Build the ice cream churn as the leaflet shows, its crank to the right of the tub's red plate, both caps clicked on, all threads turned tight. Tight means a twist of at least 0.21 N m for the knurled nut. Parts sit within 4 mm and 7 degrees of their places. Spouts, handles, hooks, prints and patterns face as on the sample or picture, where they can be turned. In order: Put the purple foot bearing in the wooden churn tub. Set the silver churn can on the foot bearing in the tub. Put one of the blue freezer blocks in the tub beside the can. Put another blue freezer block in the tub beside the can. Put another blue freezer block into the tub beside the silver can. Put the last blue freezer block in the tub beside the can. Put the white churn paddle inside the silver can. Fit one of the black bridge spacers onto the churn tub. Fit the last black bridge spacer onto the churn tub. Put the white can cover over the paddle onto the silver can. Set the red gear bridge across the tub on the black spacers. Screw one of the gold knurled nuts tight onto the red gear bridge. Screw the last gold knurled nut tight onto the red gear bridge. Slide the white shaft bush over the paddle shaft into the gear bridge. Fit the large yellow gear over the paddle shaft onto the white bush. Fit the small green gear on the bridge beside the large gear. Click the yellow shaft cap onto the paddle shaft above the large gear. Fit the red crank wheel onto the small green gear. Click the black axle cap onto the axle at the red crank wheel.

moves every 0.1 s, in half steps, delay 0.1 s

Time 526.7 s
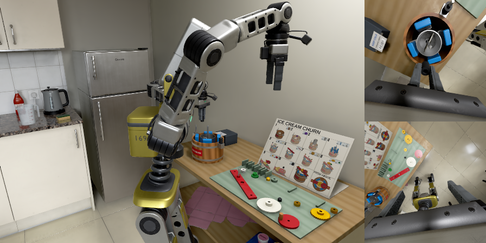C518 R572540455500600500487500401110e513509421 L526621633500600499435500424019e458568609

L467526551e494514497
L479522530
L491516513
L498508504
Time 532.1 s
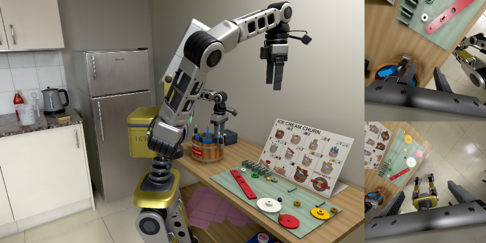C518 R572540456500600500487500401110e513509422 L549631579500600500435500424044e490571620

L543532407
L545532408
L544532410
L542534409e615534450
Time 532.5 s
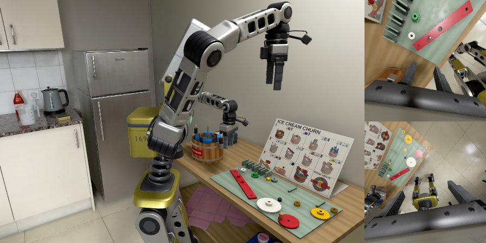C518 R572540456500600500487500401110e513509422 L558639558500600500435500424044e518579618

L543532407
L543530407
L541534407
L543534407
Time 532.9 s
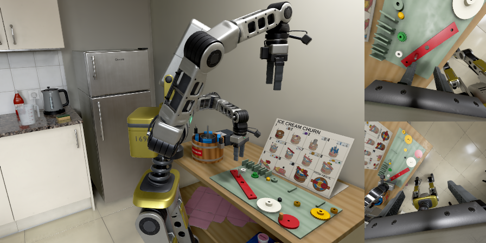C518 R572540456500600500487500401110e513509422 L568646538500600500435500424044e542587605

L542532409
L542532409
L543532407
L543532407
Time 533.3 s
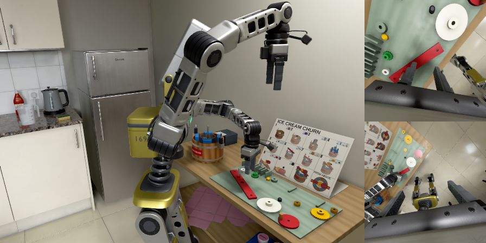C518 R572540456500600500487500401110e513509422 L577653517499600500435500424044e557594586

L542532409
L542534415
L535536429
L525534446
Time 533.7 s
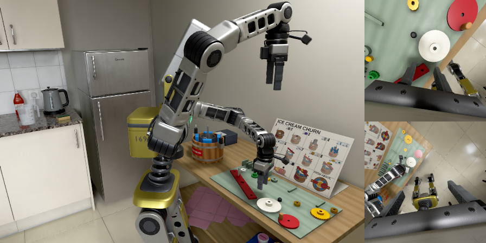C518 R572540455500600500487500401110e513509422 L586661497500600500435500424044e566599566

L517526467
L509518487
L502510496
hold
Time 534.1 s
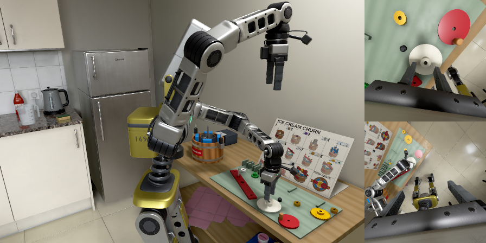C518 R572540455500600500487500401110e513509422 L590667489500600500435500424044e567602556

hold
L500504500
L500510500
L500518500
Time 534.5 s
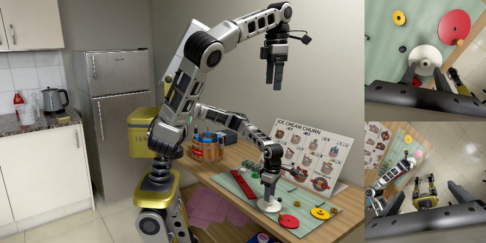C518 R572540456500600500487500401110e513509422 L590668489500600500435500424044e566603556

L500524502
L500526502
L500526500
L500520500
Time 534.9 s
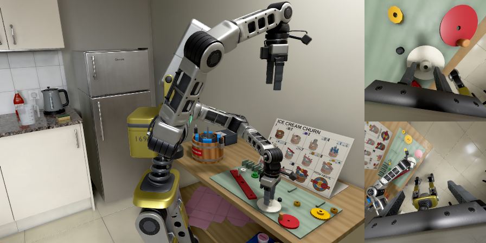C518 R572540456500600500487500401110e513509422 L590673489500600500435500424044e566605556

L500512500
hold
L500502500
L500500500500500500460
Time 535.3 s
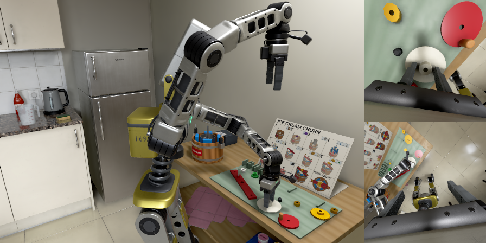C518 R572540456500600500487500401110e513509422 L590676489500600500435500424044e565606555

L500500500500500500460
L500500500500500500463
hold
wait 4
L500490500
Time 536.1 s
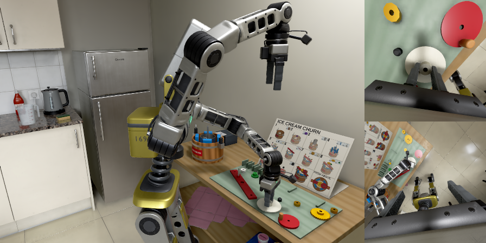C518 R572540456500600500487500401110e513509422 L590676489500600500435500424029e565606555

L498476502
L495458514
L489446529e505470537
L479444550e499466558
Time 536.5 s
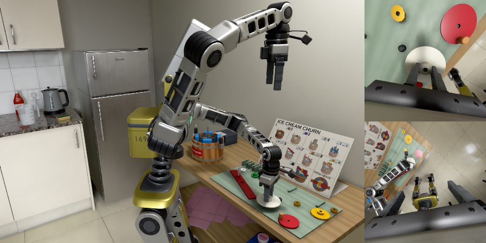C518 R572540455500600500487500401110e513509422 L589669491500600500435500424029e566604557

L472448570
L466454583
L464458589
L462460591
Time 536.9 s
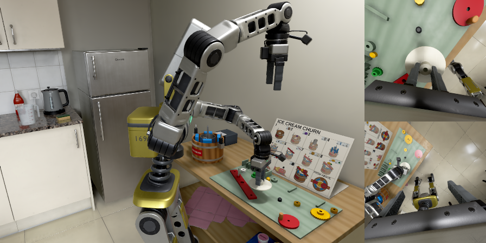C518 R572540456500600500487500401110e513509422 L583658507500600500435500424029e563597574

L461460593
L461460593
L463460593
L463460593
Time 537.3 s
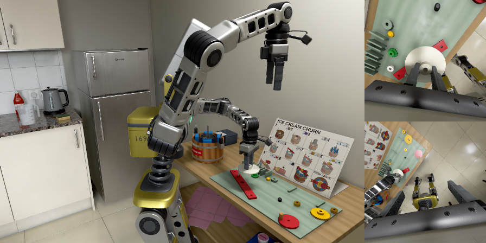C518 R572540456500600500487500401110e513509422 L574649528500600499435500424029e553591594

L464460591
L464460591
L461462593
L461462593
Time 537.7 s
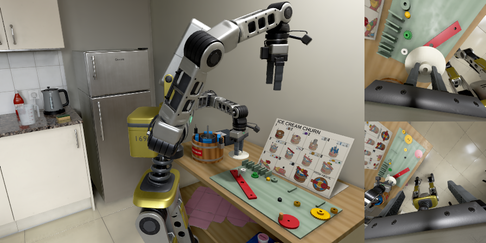C518 R572540456500600500487500401110e513509422 L565639551500600499435500424029e529582613

L462460591
L462460591
L464460591
L463462593e391480508
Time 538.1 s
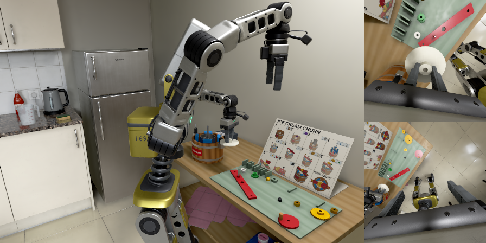C518 R572540456500600500487500401110e513509422 L558631569500600500435500424029e510576620

L463464593e396490499
L461468595
L461472597
L461476597
